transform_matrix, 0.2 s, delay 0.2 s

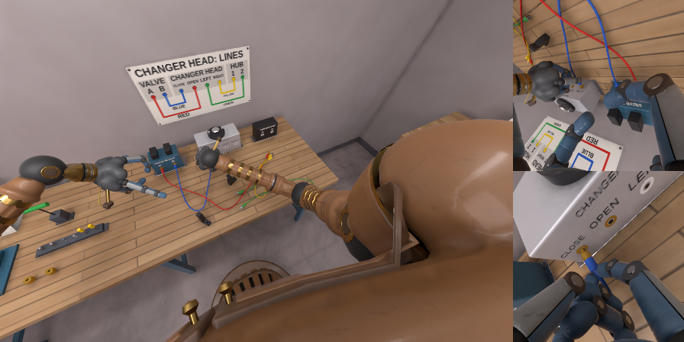R 779 -58 53, 67 0 -75, -75 0 -67, 0, tips 0 27 138, 11 0 178, 0 -24 94, -12 0 178. L 665 207 211, 26 -56 -79, -32 72 -62, 26, tips 0 23 163, 146 0 158, 0 -22 163, -146 0 157. Base. Camera 102 -30 808, 52 -26 -81, -44 -90 0
right matrix: -0.006 -0.747 0.665 0.779 -1.000 0.004 -0.004 -0.058 0.000 -0.665 -0.747 0.053; gripper: 0.000; thumb: 0.000 0.027 0.138; index: 0.011 0.000 0.178; middle: 0.000 -0.024 0.094; ring: -0.012 0.000 0.178
left matrix: -0.910 -0.323 0.259 0.665 -0.414 0.717 -0.561 0.207 -0.004 -0.618 -0.786 0.211; gripper: 0.026; thumb: 0.000 0.023 0.163; index: 0.146 0.000 0.158; middle: 0.000 -0.022 0.163; ring: -0.146 0.000 0.157
base: 0.000 0.000 0.000

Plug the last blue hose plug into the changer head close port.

right matrix: -0.004 -0.748 0.664 0.783 -1.000 0.003 -0.003 -0.060 0.000 -0.664 -0.748 0.056; thumb: 0.000 0.034 0.124; index: -0.004 -0.001 0.169; middle: 0.000 -0.023 0.104; ring: 0.000 -0.001 0.171
left matrix: -0.910 -0.324 0.259 0.665 -0.414 0.717 -0.561 0.207 -0.004 -0.618 -0.786 0.211; thumb: 0.000 0.023 0.162; index: 0.145 0.000 0.158; middle: 0.000 -0.023 0.162; ring: -0.147 0.000 0.156
